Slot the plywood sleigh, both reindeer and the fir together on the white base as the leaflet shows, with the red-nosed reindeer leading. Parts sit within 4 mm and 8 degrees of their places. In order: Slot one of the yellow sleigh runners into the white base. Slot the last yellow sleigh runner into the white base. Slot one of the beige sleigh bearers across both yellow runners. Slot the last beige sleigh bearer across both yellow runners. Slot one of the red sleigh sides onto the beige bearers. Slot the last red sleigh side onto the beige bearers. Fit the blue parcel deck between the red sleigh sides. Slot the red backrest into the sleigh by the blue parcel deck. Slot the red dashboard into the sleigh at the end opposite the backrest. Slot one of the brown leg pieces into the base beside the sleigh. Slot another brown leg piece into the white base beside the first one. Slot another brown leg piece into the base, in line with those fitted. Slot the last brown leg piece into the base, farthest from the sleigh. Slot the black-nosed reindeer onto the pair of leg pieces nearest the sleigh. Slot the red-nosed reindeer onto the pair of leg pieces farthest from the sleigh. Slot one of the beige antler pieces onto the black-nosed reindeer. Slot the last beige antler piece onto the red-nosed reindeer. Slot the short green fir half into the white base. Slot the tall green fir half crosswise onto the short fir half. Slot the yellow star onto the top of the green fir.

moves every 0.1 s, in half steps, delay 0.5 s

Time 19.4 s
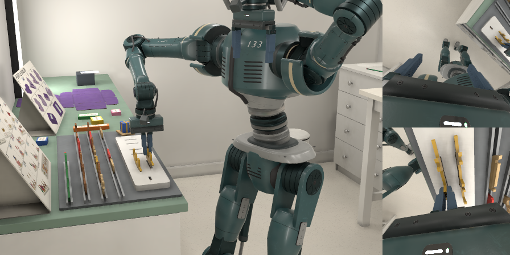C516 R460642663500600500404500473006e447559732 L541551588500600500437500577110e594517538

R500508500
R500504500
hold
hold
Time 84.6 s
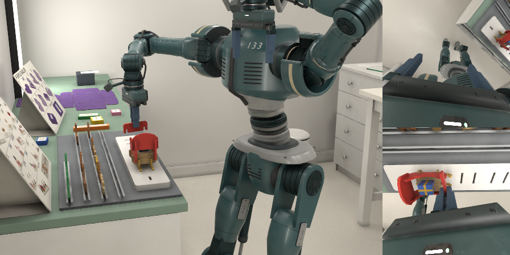C516 R452617667499600500459500591005e454556742 L541551588500600500437500577110e594518539

hold
hold
hold
R500502500
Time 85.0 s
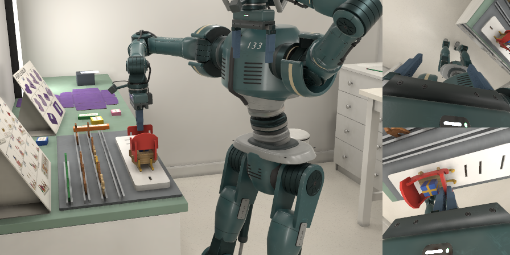C516 R455620665500600500474500597005e453556740 L541551588500600500437500577110e594518539

R500506500500500502500
R498510502
R500512502498500502500
R500512502
R500512500
R500512500
R500512500
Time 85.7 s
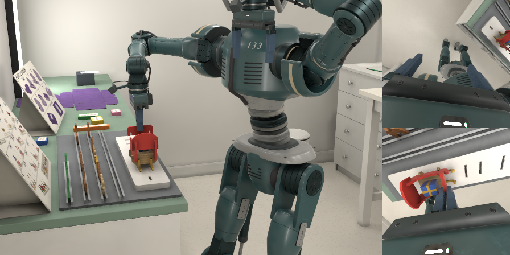C516 R454620665500600500474500597005e453556740 L541551588500600500437500577110e594518539

R500510500
R500510500
R500512500
R500512500
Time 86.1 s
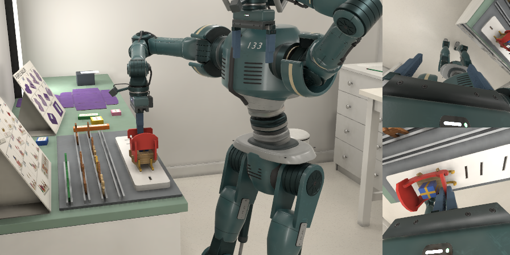C516 R454623666499600499474501597005e453557741 L541551588500600500437500577110e594518539

R500512500
R500512500
R500510500
hold
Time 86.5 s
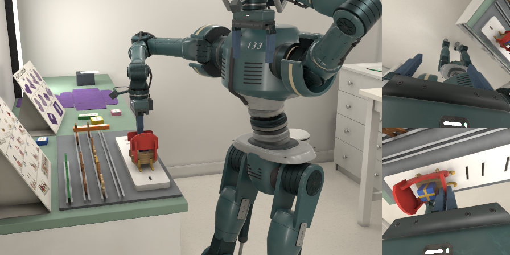C516 R454625666499600499474501597005e453557740 L541551588500600500437500577110e594518539

hold
R500500500500500500517
hold
hold
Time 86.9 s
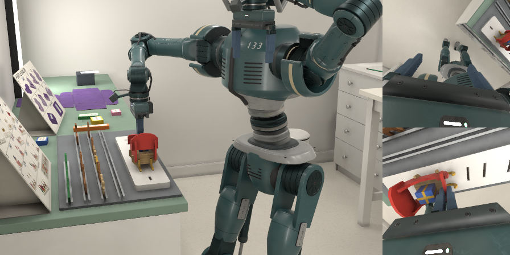C516 R454628666499600499474501597005e452558740 L541551588500600500437500577110e594518539

hold
hold
R500484500
R500460498
